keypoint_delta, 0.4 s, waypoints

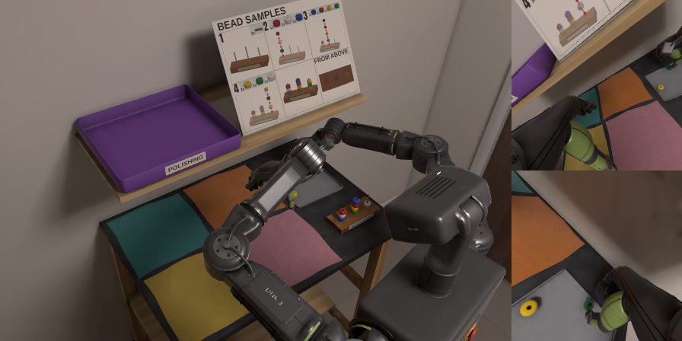R 173 1074 1282, 0 100 -1, -71 1 70, 20, tips 15 23 124, 15 71 125, 6 43 74, -10 40 66, -21 39 59. L 67 885 942, 0 100 0, 71 0 -70, 96, tips 15 12 123, 21 -106 124, 4 -106 125, -13 -107 122, -28 -104 102. Base. Camera 1119, 1 65 76, 100 -2 0

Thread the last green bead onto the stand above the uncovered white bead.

R504511504503500497497499504t500500500i500500500m500500500r500500499l500501499 L500500500
